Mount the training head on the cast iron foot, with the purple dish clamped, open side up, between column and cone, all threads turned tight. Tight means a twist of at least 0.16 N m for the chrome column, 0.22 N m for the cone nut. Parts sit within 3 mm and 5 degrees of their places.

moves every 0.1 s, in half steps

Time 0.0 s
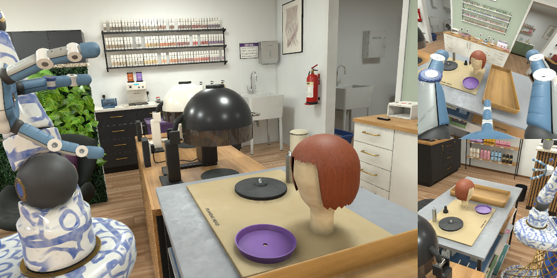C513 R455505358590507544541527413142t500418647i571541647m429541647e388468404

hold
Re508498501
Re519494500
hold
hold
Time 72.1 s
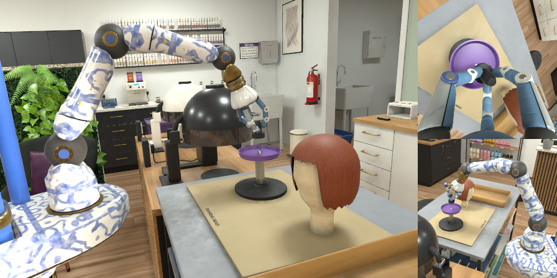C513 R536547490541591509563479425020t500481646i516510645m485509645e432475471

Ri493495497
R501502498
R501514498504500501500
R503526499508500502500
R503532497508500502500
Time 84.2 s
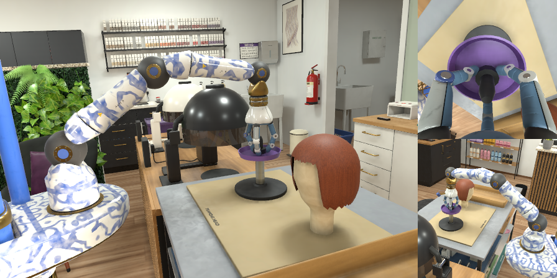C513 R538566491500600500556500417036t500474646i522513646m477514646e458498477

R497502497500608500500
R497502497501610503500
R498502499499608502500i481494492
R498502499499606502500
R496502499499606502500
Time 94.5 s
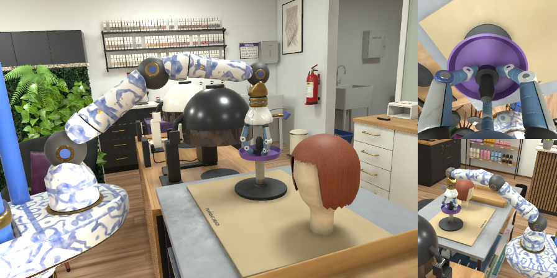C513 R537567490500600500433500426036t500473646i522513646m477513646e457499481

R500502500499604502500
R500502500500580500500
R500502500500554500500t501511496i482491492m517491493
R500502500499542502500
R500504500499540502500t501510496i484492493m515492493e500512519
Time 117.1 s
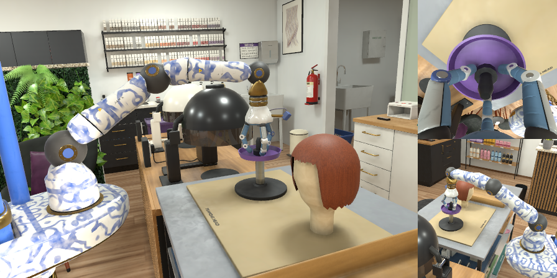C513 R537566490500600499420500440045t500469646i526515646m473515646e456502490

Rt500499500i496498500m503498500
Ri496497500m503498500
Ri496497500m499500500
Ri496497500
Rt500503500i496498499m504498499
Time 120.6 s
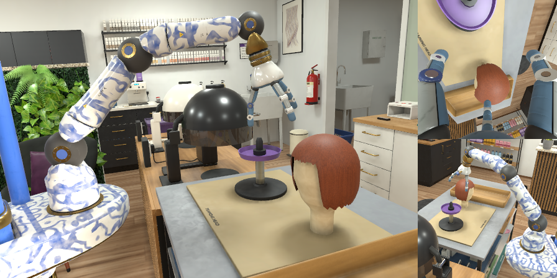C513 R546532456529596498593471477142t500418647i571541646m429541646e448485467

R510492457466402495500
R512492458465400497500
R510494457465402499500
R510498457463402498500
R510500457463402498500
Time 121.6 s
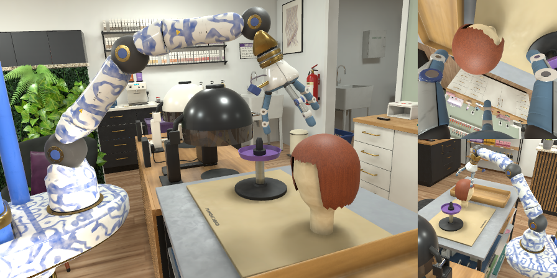C513 R551532432538592493483514598142t500418647i571541646m429541646e448486452

R509508459458406501500
R509508465462418500500
R505506470470436501500
R504502482481460500500
R502500494492486499500
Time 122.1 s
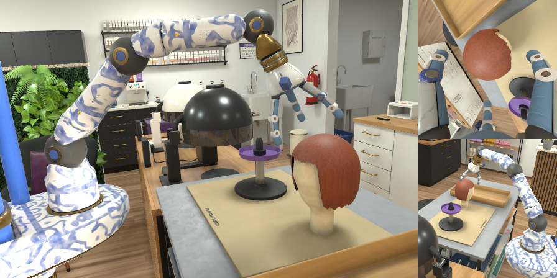C513 R553533424541591492433536565142t500418647i571541646m429541646e449487447

hold
R500500500500500500500
hold
hold
Rt500498499i502501500m498501500
Rt500491495i509505496m491505496
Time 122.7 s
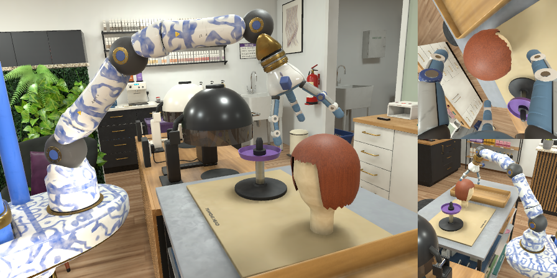C513 R553533424541591492433537565142t500416646i572542646m427542646e449487447

Rt500481487i517510489m483509489
Rt500477483i520512485m480511485
Rt500481485i516510486m484509486
Rt500491492
hold
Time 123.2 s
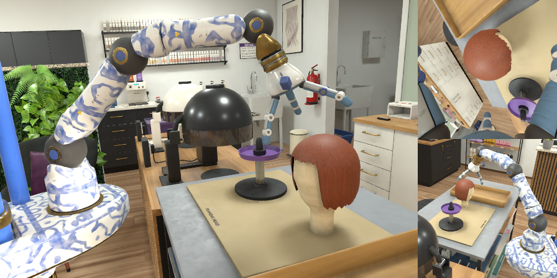C513 R553533424541591492433537565142t500391627i594555629m406554630e449487447

hold
R502502501t500501500i500499500m501500500
R508520496t500505504i495497504m505497504
R515542494i495497504
R524560491t500505504i495497503m505497503
R530570491t500502502i499499501m501500501
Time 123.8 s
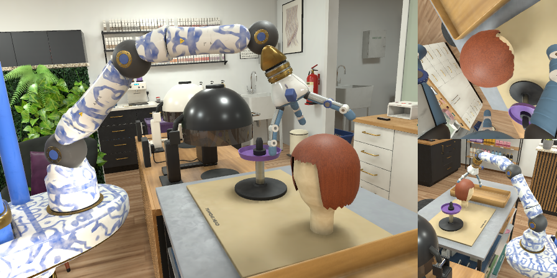C513 R557542423541591492433536565142t500396631i589552633m411551634e452490446

R530568493t500506504i495497504m505497504
R527562494t500502502i499499501m501499500
R520546496t500504502i495497503m504497503
R514532496t500509506i487493507m512493507
R507516498t500499500i501501499m499501499
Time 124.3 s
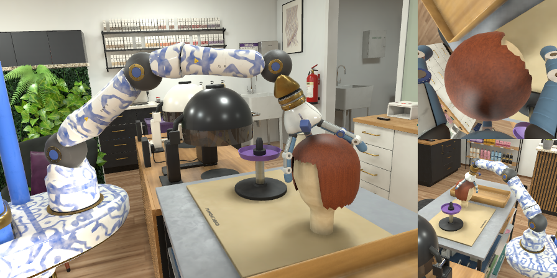C513 R563556421541591492433536565142t500402636i583548638m417548638e458497444

Rt500497499
Rt500495497i507504495m493504495
hold
Rt500505503i497498503m503498502
Rt500507505i496497504m505497504
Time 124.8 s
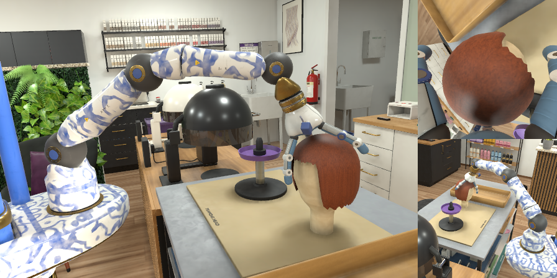C513 R563557421541591492433537565142t500400635i586550635m414550635e458498444

Ri495497504
Rt500504503i495497504m503498503
Rt500504503i495497504m503498503
Rt500504503i496498503m503498503
Rt500504502i495497503m504498503
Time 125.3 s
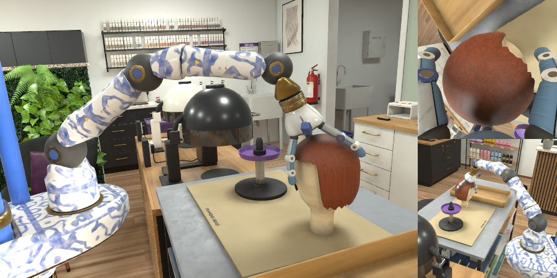C513 R563557421541591492433537565142t500409641i579545641m420546640e458498444

Rt500504502i495497503m505497503
Rt500504502i496498503m505497503
Rm504498503
Ri497498502m499501499
Rt500502502i496497502
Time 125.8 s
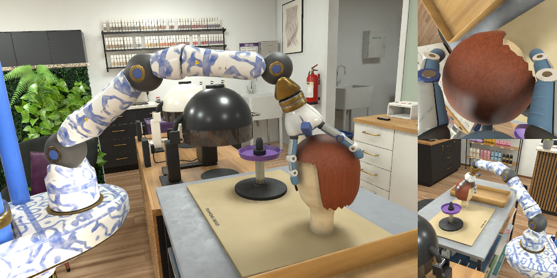C513 R563557421541591492433537565142t500414644i574543645m424544643e458498444

Rt500503502i495497502m498501499
Rt500504502
Rt500504501i495497501
Rt500504501i495497500
Ri500501500
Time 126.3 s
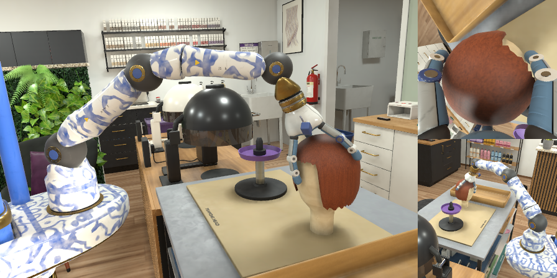C513 R563557421541591492433537565142t500419647i567539647m422545642e458498444

Ri502501500
Rt500501500i502501500
Rt500504500
hold
Rt500501501i495498502m506497503
Rt500507503i486492504m514492506
Rt500514504i478487505m522488508
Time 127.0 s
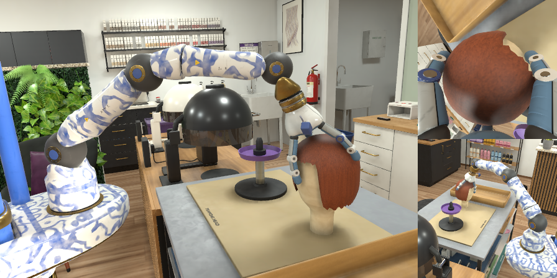C513 R563557421541591492433537565142t500423648i567538647m425543644e458498444

Rt500517503i477487504m522487507
Ri478488504
hold
Rt500515503i479488504
Rm520490506
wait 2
R500490500
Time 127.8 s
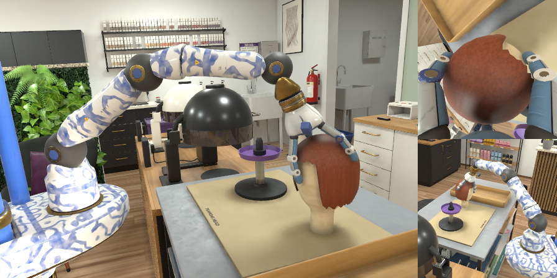C513 R563557421541591492433537564138t500427649i565537648m428540645e458498444

R500478500i479487504
R500462500
R497448503
R489436520500494500500
R483430541499486502500
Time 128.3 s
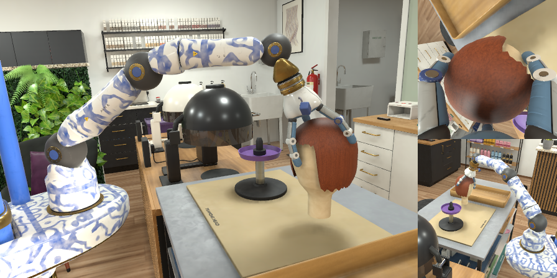C513 R562545424541591493431536562135t500428649i565537648m430540646e457497445

R474428561499478502500
R470434572501474503500
R466434577501472503500i479487504m515492505
R466436577501472503500
R466434577502472501500
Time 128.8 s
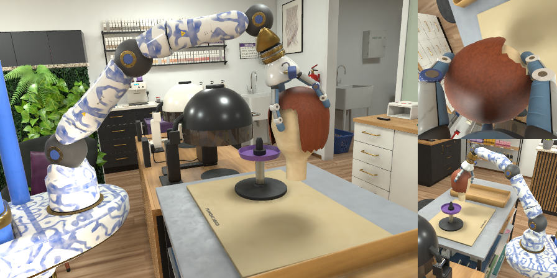C513 R554527445540592503417535543133t500429649i564536649m431540647e451488450

R469436576500472500500
R467436575500472500500
R467436575503472499500t501511502i480487503m513493503
R466436577503472499500
R467440575501474498500
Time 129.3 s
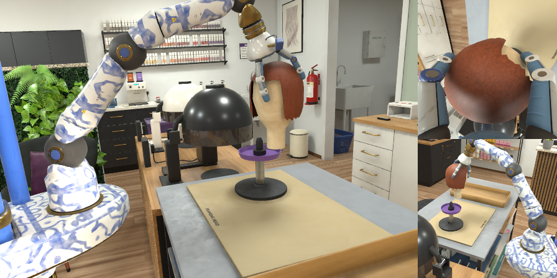C513 R545510466538591514409536520132t500430649i563536649m432539647e446483455

R466452577501478498500
R467468575503482499500
R469486570503488499500
R473498563t501510501i481486503m511494503
R479504546500498500500t501510501
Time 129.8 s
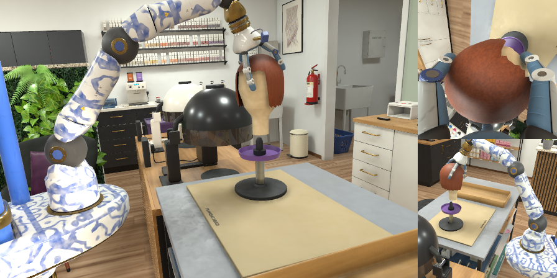C513 R538506486538591519407537509130t500431649i563535649m433539647e440479461

R486506529t501510501
R494502513t501510502
Rt501510502i481486503
R498496499t501510502
Rt502510502m510494503
Rt502510502
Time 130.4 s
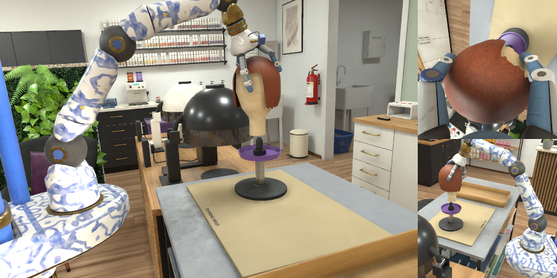C513 R537507488537591519407537509129t500431650i562535649m433539647e438478462

R502502501t502510502
R505506504t502510502m509494503
R503506503t502510502
R500502500t502510501i481486503
R498502499t502510501
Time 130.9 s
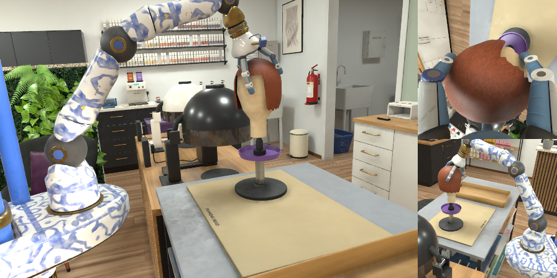C513 R538508489538591519407537508129t500431650i562535649m433539647e439478462

R498506499t502510501m508495502
R498508499t502510501
R498506499t502510501
Rt502510501i482485502
R498498499t502510502
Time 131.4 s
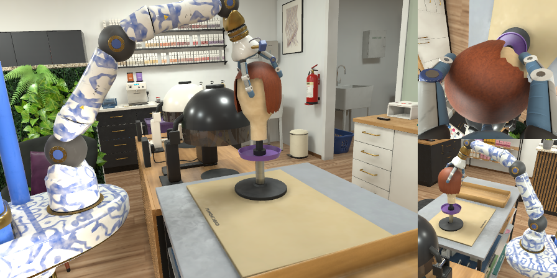C513 R537511489537591519407536508128t500431649i561535650m433538647e438477462

Rt502510502
Rt502510502m507495503
Rt502511501m507496502
Rt502511501
R498498499t502504501i490490502m501499500
R499502497502502501500t501500500i495493501m498501499
R499502496t501497500i498496501m497502499
R499502497500504500500t501496499i500502499m499500501
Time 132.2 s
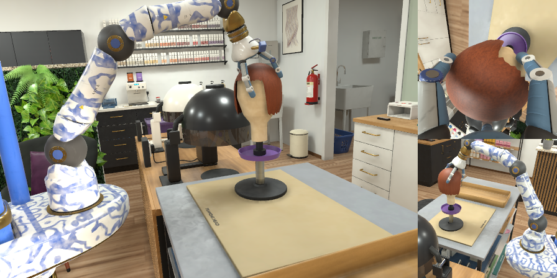C513 R537511489538591519407536510128t500430649i559530650m430540646e437477462

Rt500502498i499503498m502498502
R497502501500504500500t500501498m504498502
R498502499500504500500t500500499i500502499
R498502499500504500500m503499502
R500502500500504500500i501501500
